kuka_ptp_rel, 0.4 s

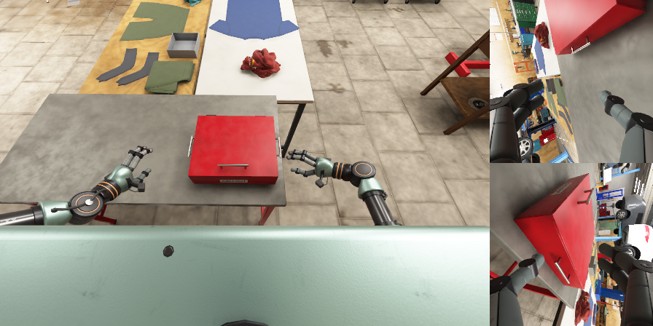R joints -11 27 91 97 -64 -86, 441 -192 993, 37 85 -37, 21 31 93, 76, tips 0 -47 145, 12 46 147, -12 46 147. L joints -60 88 123 -63 -32 124, 416 355 1057, 84 -24 -49, -44 25 -86, 78, tips 0 48 146, 12 -47 147, -12 -47 146. Torso joints 896. Base. Head 0 63. Camera 115 1 1638, 45 0 -89, 0 -100 0

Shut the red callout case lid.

R: PTP_REL {A1 -2.43, A2 4.60, A3 3.23, A4 4.10, A5 1.60, A6 0.97}
R: GRIP(79.9)
L: PTP_REL {A1 0.00, A2 0.05, A3 0.01, A4 0.06, A5 -0.03, A6 -0.02}
L: GRIP(80.1)
